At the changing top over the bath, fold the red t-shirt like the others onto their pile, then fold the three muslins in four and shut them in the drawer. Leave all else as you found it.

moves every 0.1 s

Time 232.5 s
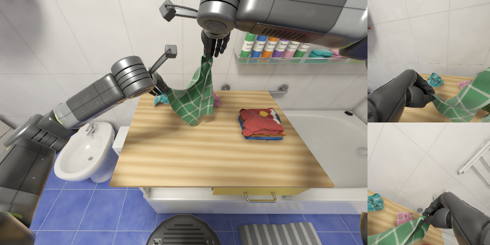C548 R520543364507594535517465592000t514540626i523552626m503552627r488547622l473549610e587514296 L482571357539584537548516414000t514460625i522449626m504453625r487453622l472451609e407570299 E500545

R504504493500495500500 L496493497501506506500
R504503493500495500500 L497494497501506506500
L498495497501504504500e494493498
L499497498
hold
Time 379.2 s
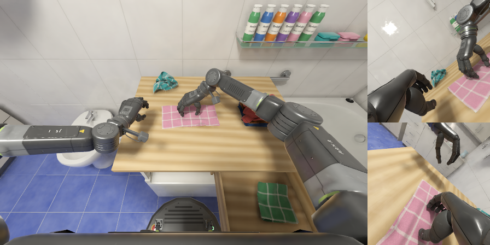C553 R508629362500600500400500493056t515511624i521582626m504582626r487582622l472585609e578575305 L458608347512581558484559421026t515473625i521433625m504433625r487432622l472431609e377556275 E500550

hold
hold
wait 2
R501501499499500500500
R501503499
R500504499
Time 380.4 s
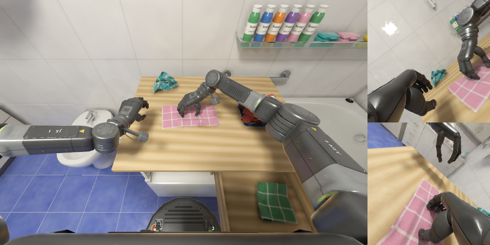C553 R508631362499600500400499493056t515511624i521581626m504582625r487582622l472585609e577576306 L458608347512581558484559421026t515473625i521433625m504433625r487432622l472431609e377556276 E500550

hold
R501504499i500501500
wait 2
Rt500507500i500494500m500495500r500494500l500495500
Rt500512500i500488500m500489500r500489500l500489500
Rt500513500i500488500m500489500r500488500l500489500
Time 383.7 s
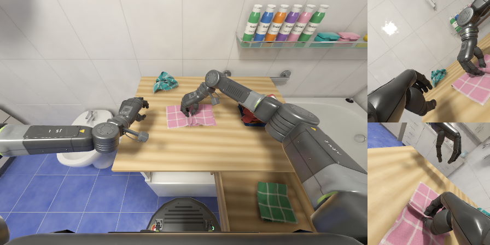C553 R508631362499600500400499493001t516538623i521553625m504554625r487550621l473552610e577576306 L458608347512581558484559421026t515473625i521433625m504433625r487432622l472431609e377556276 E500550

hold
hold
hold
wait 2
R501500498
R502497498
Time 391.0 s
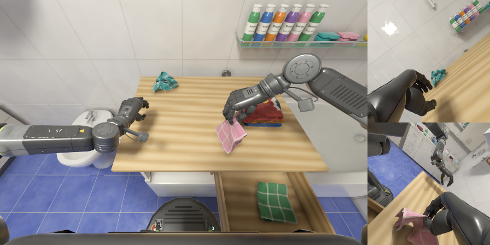C553 R544593322495600500400495499000t516538623i521553625m504553625r487548621l473550610e627559272 L457608347512581558484559421026t515473625i521433625m504433625r487432622l472431609e377556276 E500550

R524500474500500500500
R525499474
R526499473
R527500472499500501500
R529501470
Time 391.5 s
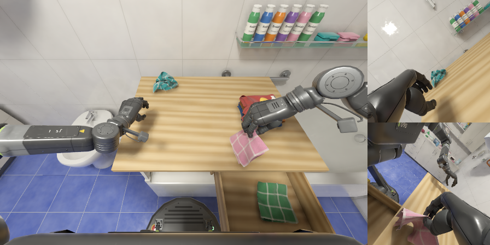C553 R559593307494600501400494499000t516538623i521553625m504553625r487548621l473550610e635555253 L457608347512581558484559421026t515473625i521433625m504433625r487432622l472431609e377556276 E500550

R530501470
R530501470
R530501470
R529502470
R528503470
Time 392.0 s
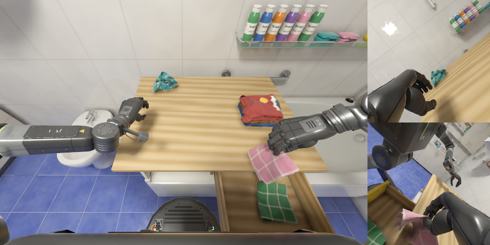C553 R574594292494600500400494499000t516538623i521553625m504553625r487548621l473550610e638545229 L457608347512581558484559421026t515473625i521433625m504433625r487432622l472431609e377556276 E500550

R525503472500500500500e495484458
R523504473
R520504475
R517504476499500500500
R512505479
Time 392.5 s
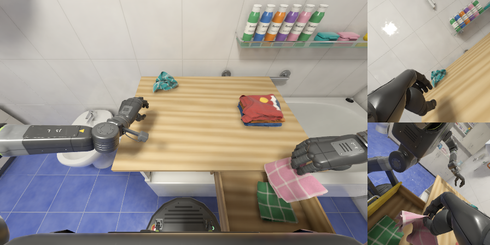C553 R586596278493600501400493499000t516538623i521553625m504553625r487548621l473550610e634537210 L457607347512581558484559421026t515473625i521433625m504433625r487432622l472431609e377556276 E500550

R508507482
R504512484
R501518485
R499527487
R499533490500500499500
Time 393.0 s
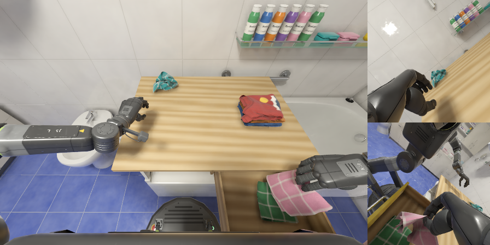C553 R588602270493600500400493499000t516538623i521553625m504553625r487548621l473550610e632533203 L457607347512581558484559421026t515473625i521433625m504433625r487432622l472431609e377556276 E500550

R498533494500500498500
R498529498
R498524500
R498519501500500499500
R498515501
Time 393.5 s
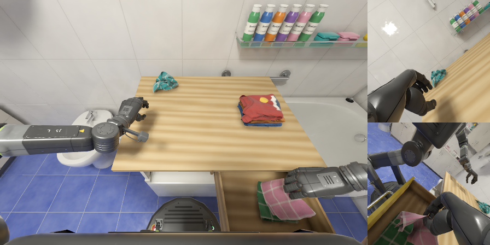C553 R588619268495600500400495499000t516538623i521553625m504553625r487548621l473550610e633535208 L457608347512581558484559421026t515473625i521433625m504433625r487432622l472431609e377556276 E500550

R498512501500500499500
R498508500
R498504500
hold
hold
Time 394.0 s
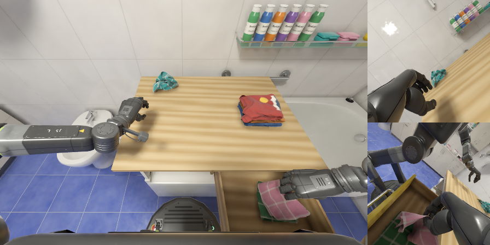C553 R587623268496600500400496499000t516538623i521553625m504553625r487548621l473550610e634536210 L457607347512581558484559421026t515473625i521433625m504433625r487432622l472431609e377556276 E500550

hold
hold
hold
R498500502
hold
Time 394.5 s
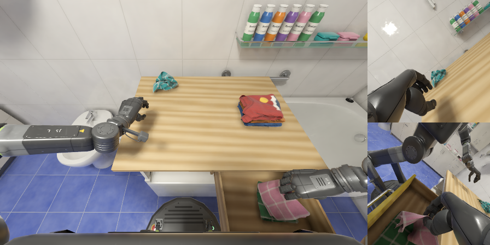C553 R587623268496600500400496499000t516538623i521553625m504553625r487548621l473550610e634536210 L457607347512581558484559421026t515473625i521433625m504433625r487432622l472431609e377556276 E500550

hold
hold
hold
hold
hold
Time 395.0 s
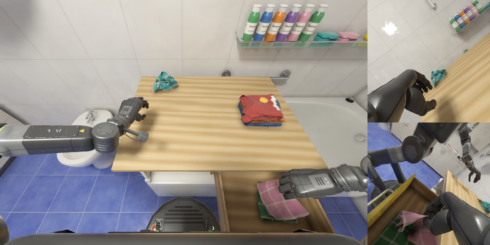C553 R587623268496600500400496499000t516538623i521553625m504553625r487548621l473550610e634536210 L457607347512581558484559421026t515473625i521433625m504433625r487432622l472431609e377556276 E500550

hold
hold
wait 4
R501500501
R502501501500500499500
R504502500
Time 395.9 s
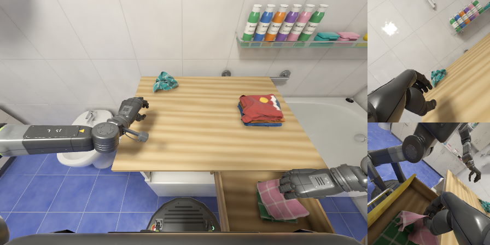C553 R587623268497600500400497499000t516538623i521553625m504553625r487548621l473550610e634536211 L457607347512581558484559421026t515473625i521433625m504433625r487432622l472431609e377556276 E500550

R506504500500500499500
R508506501500500498500
R508507501
R505508501500499498500
R500510501500499497500
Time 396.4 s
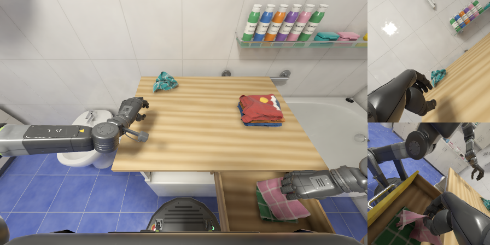C553 R591627268500600500400500498000t516538623i521553625m504553625r487548621l473550610e635536212 L457607347512581558484559421026t515473625i521433625m504433625r487432622l472431609e377556276 E500550

R494511501500500497500
R488510500500500497500
R483510500500500497500
R481510500500500497500
R481510500
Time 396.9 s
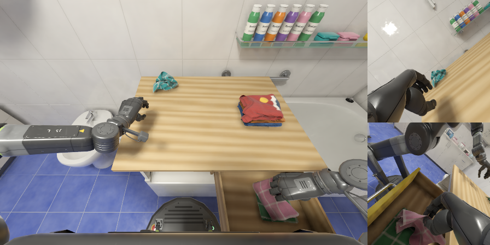C553 R584633268505600500400505498000t516538623i521553625m504553625r487548621l473550610e636539217 L457608347512581558484559421026t515473625i521433625m504433625r487432622l472431609e377556276 E500550

R482510501500500498500
R483511500500500498500
R484510501500500498500
R485510500500500498500
R484510500500500498500
